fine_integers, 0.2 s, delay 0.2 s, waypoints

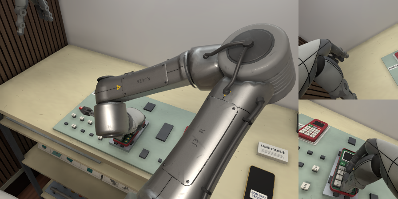R 501 -69 39, 11 20 -97, 96 -26 5, 0, tips 18 40 122, 19 60 124, 7 47 75, -11 44 66. L 595 263 323, 0 0 -100, -100 0 0, 104, tips 9 10 133, 25 -112 135, 7 -113 135, -11 -113 131. Camera 25 -299 628, 73 23 -65, 32 -95 2
50055,-6947,3925,-24038,-18492,-3191,0,1798,4036,12221,1899,6026,12401,713,4736,7498,-1051,4444,6638,59493,26262,32310,22205,-22201,-17,10370,877,991,13309,2491,-11246,13485,652,-11256,13531,-1134,-11317,13131

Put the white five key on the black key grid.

49995,-7077,3958,-24120,-18388,-3219,0,1803,4404,12090,1898,5678,12209,696,4726,7551,-1049,4446,6629,59494,26306,32321,22216,-22205,-10,10370,877,991,13309,2491,-11246,13485,652,-11256,13531,-1134,-11317,13131
